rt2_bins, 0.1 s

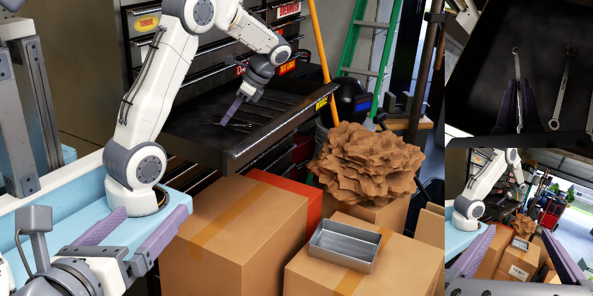R 566 -55 1344, -26 96 -7, 93 26 24, 80. L 252 551 1186, -50 -21 -84, -40 92 1, 7. Camera 908 -365 1662, -53 72 -45, 81 58 -1

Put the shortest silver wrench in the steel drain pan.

0 128 128 128 128 128 128 0 128 128 130 128 128 128 255
